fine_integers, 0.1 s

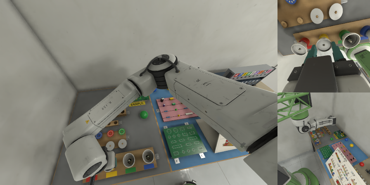R 609 244 92, 0 0 -100, -41 -91 0, 52. Base. Camera 506 153 616, 53 -35 -77, -55 -83 0
60930,24375,9206,-30680,6659,33,5195,0,0,0

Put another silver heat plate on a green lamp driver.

60932,24374,9212,-30678,6657,30,6082,2,-3,0
